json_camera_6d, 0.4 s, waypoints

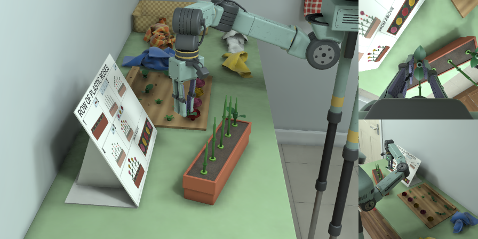R 17 -35 1472, -2 89 45, 81 -25 54, 20. Base. Camera 806, 3 -90 -44
{"arm": {"position": [0.017, -0.035, 1.472], "rotation": [-0.591, -0.375, 0.714, 0.807, -0.251, 0.535], "gripper": 0.020}, "base": [0.000, 0.000, 0.000]}

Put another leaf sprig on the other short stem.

{"arm": {"position": [0.027, 0.015, 1.319], "rotation": [-0.559, -0.382, 0.736, 0.829, -0.228, 0.511], "gripper": 0.015}, "base": [0.000, 0.000, 0.000]}
